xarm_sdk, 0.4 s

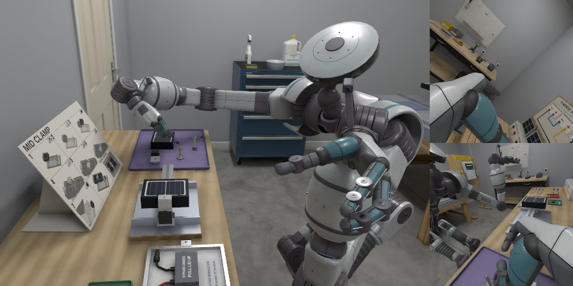R 636 -327 126, -62 2 -79, 4 100 -1, 10, tips 24 37 133, 26 80 135, 8 54 93. L 637 525 364, 97 7 -24, 7 -100 -1, 119, tips 21 14 152, 30 -130 154, 6 -130 154. Base. Camera 941 859 612, -36 -85 -39, -93 38 3
right.set_servo_cartesian([635.7, -327.3, 126.0, -179.5, -38.2, 177.7])
right.set_gripper_position(68)
right.move_thumb(24.0, 37.0, 133.1)
right.move_index(26.2, 79.7, 135.1)
right.move_middle(8.4, 54.2, 93.0)
left.set_servo_cartesian([637.2, 525.2, 364.2, -176.9, -76.1, 0.9])
left.set_gripper_position(850)
left.move_thumb(21.5, 13.6, 151.9)
left.move_index(29.9, -129.6, 153.6)
left.move_middle(5.8, -130.1, 154.5)
base.move(0.0, 0.0, 0.0)

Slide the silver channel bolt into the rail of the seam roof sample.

right.set_servo_cartesian([627.6, -341.7, 114.7, -179.4, -43.6, 181.0])
right.set_gripper_position(67)
right.move_thumb(23.9, 37.0, 133.1)
right.move_index(26.1, 79.7, 135.0)
right.move_middle(8.4, 53.9, 92.9)
left.set_servo_cartesian([637.1, 525.0, 364.3, -176.8, -76.1, 0.8])
left.move_thumb(21.3, 13.5, 151.9)
left.move_index(29.9, -129.5, 153.6)
left.move_middle(5.8, -130.0, 154.5)
base.move(0.0, -0.1, 0.0)
